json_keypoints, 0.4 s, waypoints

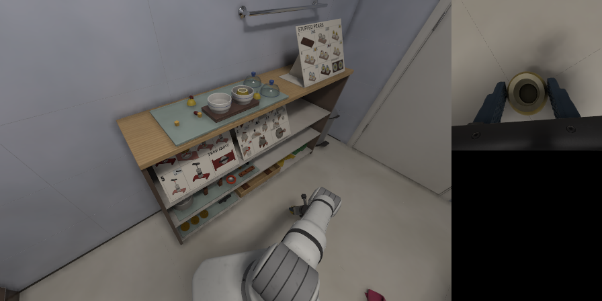R 510 -429 96, 54 1 -84, 0 -100 -1, 51. Camera 5 137 1234, 71 -11 -70, -16 -99 0
{"arm": {"points": [444.3, -430.0, 196.6, 509.6, -393.6, 96.2, 509.6, -465.0, 95.7]}}

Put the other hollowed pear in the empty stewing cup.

{"arm": {"points": [443.7, -430.3, 291.8, 508.9, -395.0, 191.3, 509.0, -464.0, 190.8]}}
